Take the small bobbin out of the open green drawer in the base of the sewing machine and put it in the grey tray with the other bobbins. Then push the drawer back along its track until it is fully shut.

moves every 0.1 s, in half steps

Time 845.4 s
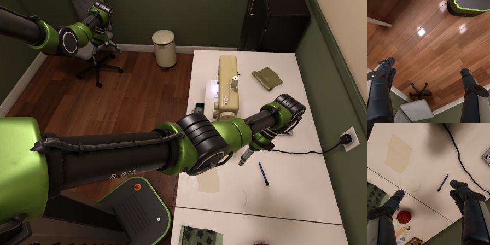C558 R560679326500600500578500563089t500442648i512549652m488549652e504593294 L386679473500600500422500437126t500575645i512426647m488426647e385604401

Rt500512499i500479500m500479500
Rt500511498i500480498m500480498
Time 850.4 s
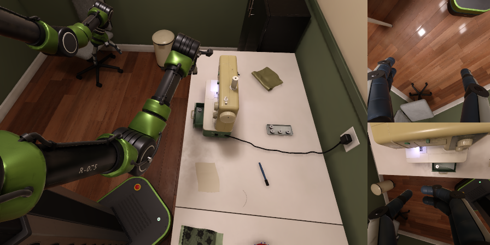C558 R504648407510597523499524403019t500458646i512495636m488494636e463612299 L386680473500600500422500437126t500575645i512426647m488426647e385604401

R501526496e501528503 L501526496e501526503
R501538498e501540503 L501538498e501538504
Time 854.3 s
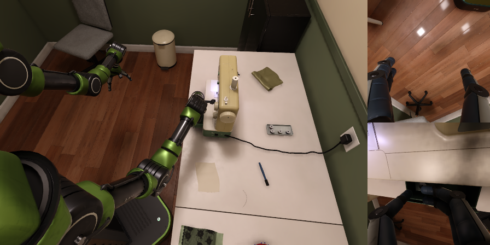C558 R513718406510597524499524403019t500458646i512495636m488494636e466666299 L386733473500600500422500437126t500575645i512426647m488426647e385658401

R501540496
R501532496
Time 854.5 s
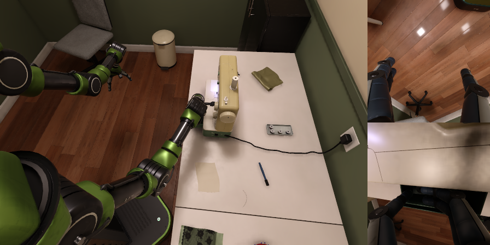C558 R513722405510597524499524403019t500458645i512495636m488494636e466666299 L386733473500600500422500437126t500575645i512426647m488426647e385658401

R501526498
R501520498t500499500
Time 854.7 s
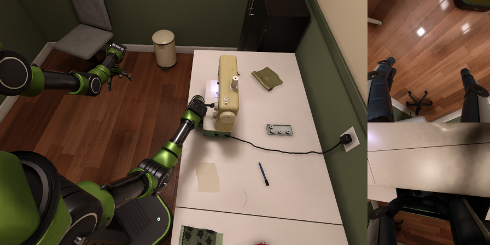C558 R513724405510597524498524403018t500459645i512495636m488494636e467666299 L386733473500600500422500437126t500575645i512426647m488426647e385658401

R501518498
Rt500496500 L501498498
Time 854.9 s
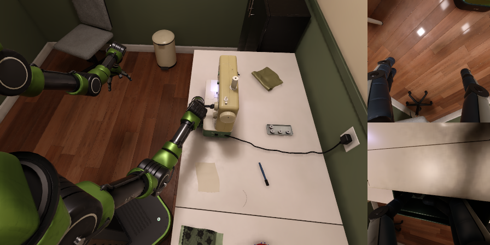C558 R513726405510596524499525403018t500459645i512495636m488494636e467666299 L386733473500600500422500437126t500575645i512426647m488426647e385658401

Rt500495500
Rt500494500
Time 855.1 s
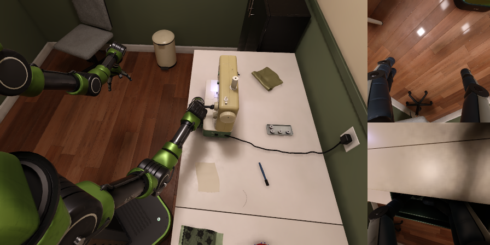C558 R513727405510596524499525403019t500459645i512495636m488494636e467666299 L386733473500600500422500437126t500575645i512426647m488426647e385658401

Rt500493500
hold
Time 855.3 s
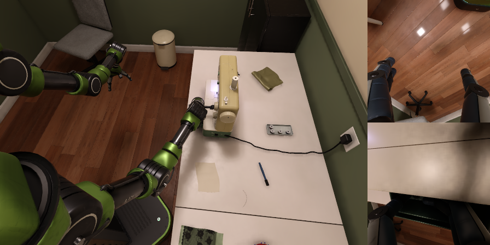C558 R513727405510596524499525403020t500457646i512495636m488494636e467666299 L387733473500600500422500437126t500575645i512426647m488426647e385658401

R499498502
Rt500509500
hold
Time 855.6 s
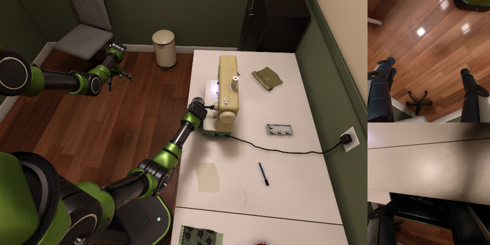C558 R513727405510596525499525403019t500458646i512495636m488494636e467666299 L387733473500600500422500437126t500575645i512426647m488426647e385658401

hold
Rt500505500
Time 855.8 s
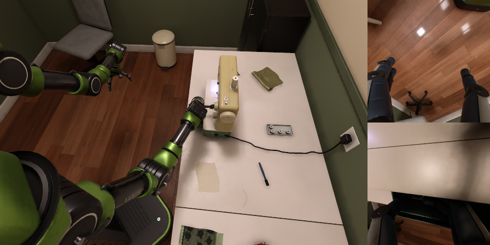C558 R513727406510596525499525403014t500463646i512495637m488494636e467666299 L386733473500600500422500437126t500575645i512426647m488426647e385658401

Rt500505500i500499499
Rt500505500i500499498
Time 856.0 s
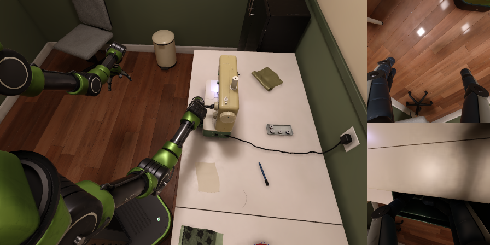C558 R513727406510596525499525403014t500463646i512495637m488494636e467666299 L386733473500600500422500437126t500575645i512426647m488426647e385658401

Rt500506500i500498498
Rt500507500i500497498
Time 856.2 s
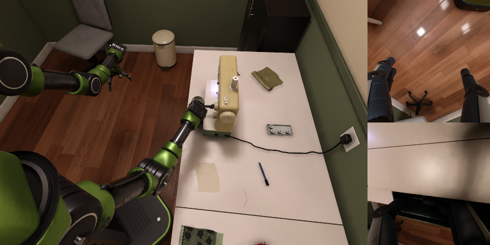C558 R513727406510596525499525403014t500464646i512496636m488494636e467666299 L386733473500600500422500437126t500575645i512426647m488426647e385658401

Ri500496498
R499502496i500495497
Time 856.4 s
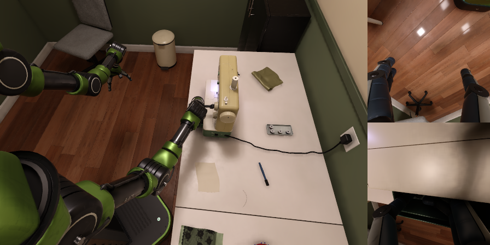C558 R513727406510596525499525403013t500465646i512496637m488494636e467666299 L386733473500600500422500437126t500575645i512426647m488426647e385658401

Ri500494496
hold
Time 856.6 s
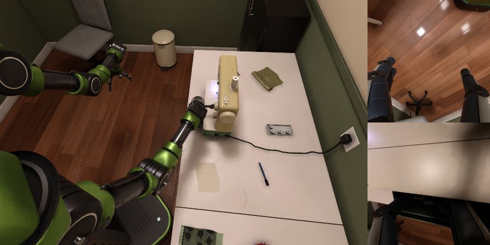C558 R513727406510596525499525403013t500464646i512495636m488494636e467666299 L386733473500600500422500437126t500575645i512426647m488426647e385658401

Rt500507499
hold
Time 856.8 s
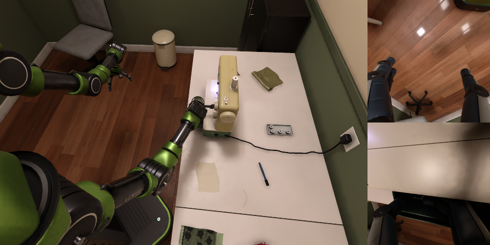C558 R513727406510596525499525403013t500464646i512495636m488494636e467666299 L387733473500600500422500437126t500575645i512426647m488426647e385658401

R499500496i500494497
R498484493
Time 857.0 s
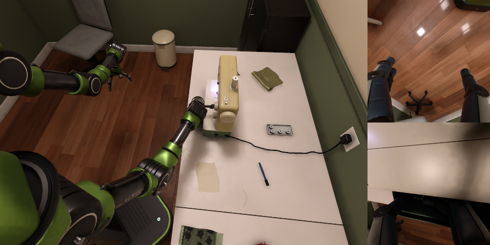C558 R513726406510596524499525403013t500465646i512495637m488494636e467666299 L387733473500600500422500437126t500575645i512426647m488426647e385658401

R498466493
R498442493
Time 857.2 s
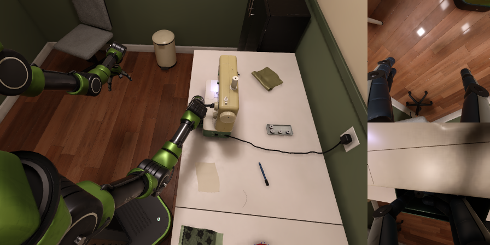C558 R513723405510597524498524403012t500466646i512496637m488494636e466666298 L387733473500600500422500437126t500575645i512426647m488426647e385658401

R494428494t500507500
R479422495
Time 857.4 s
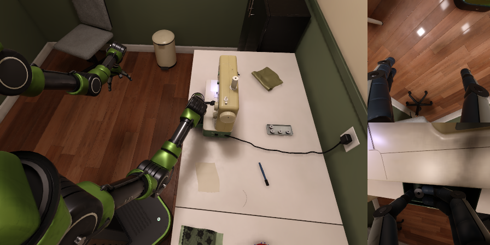C558 R513717405510596524499524403012t500466646i512496637m488494636e466667298 L387733473500600500422500437126t500575645i512426647m488426647e385658401

R463422496t500508499
R456432498
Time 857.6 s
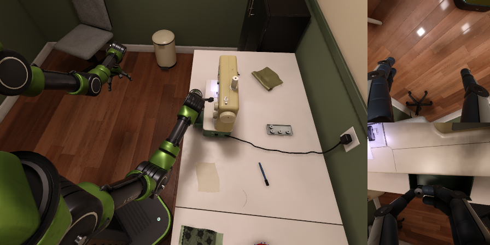C558 R509710405510596524499525403012t500466647i512496638m488494636e465667297 L386733473500600500422500437126t500575645i512426647m488426647e385658401

R460446499
R475468498
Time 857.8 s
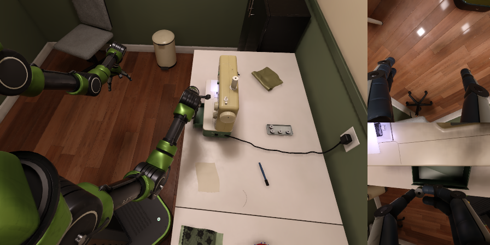C558 R506706405510597524499524403012t500467647i512497638m488494636e463668297 L386733473500600500422500437126t500575645i512426647m488426647e385658401

hold
R497496497500498500500
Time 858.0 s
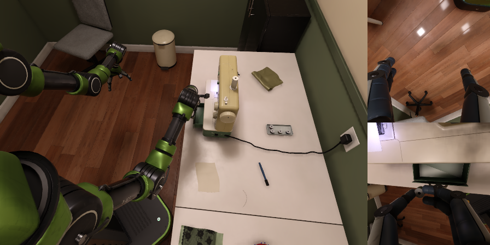C558 R505705405510597524499524403012t500467646i512497638m488494636e463668296 L386733473500600500422500437126t500575645i512426647m488426647e385658401

hold
hold
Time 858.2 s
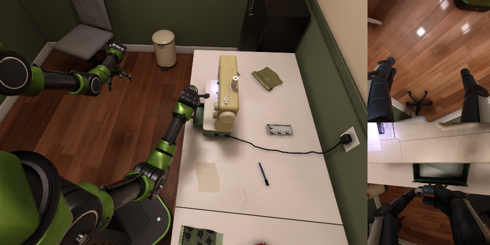C558 R505705405510597524499524403012t500467646i512497638m488494636e463668296 L387733473500600500422500437126t500575645i512426647m488426647e385658401

hold
R497480501504500501500
R496460505506502502500
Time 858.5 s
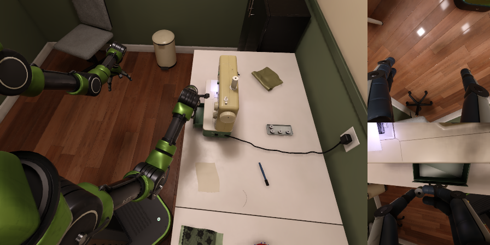C558 R505704405510596524499525403012t500467646i512497638m488494636e463668296 L387733473500600500422500437126t500575645i512426647m488426647e385658401

R504428512512504502500
R512402519516504503500
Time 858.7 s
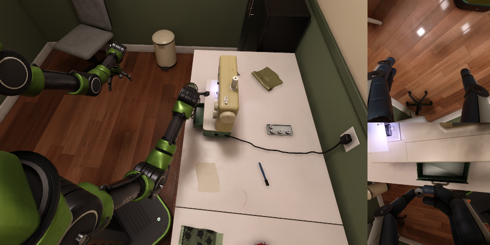C558 R505699406510596527498527404012t500467646i512497638m488494636e463668297 L387733473500600500422500437126t500575645i512426647m488426647e385658401

R528386522518506504500
R542378525516508503500
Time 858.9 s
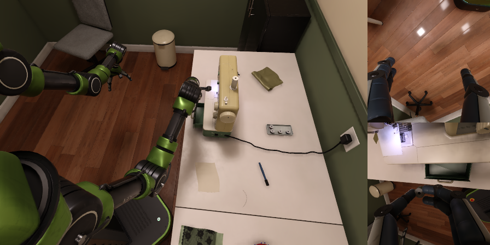C558 R507690408509594532496532405012t500467646i512497638m488494636e465666299 L386733473500600500422500437126t500575645i512426647m488426647e385658401

R555380523516512501500
R567382521515512501500
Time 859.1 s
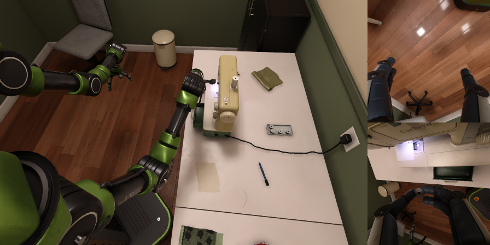C558 R511679411509593536493537407012t500467646i512497638m488494636e468664302 L387733473500600500422500437126t500575645i512426647m488426647e385658401

R577388516512514502500
R585392510512514502500
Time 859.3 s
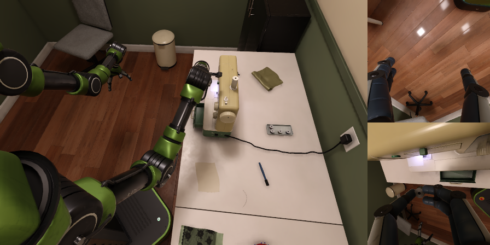C558 R518669413510591539489540409012t500467646i512497638m488494636e471661306 L387733473500600500422500437126t500575645i512426647m488426647e385658401

R594400505509516503500
R600406498508518503500
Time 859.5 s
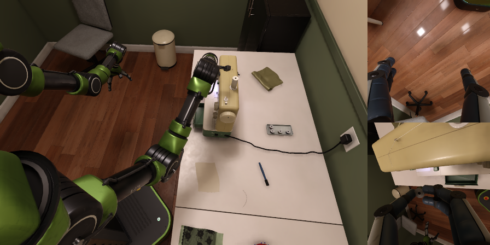C558 R526660414511590542485543411012t500467646i512497638m488494636e476657309 L387733473500600500422500437126t500575645i512426647m488426647e385658401

R606412492505518504500
R610418487504518506500
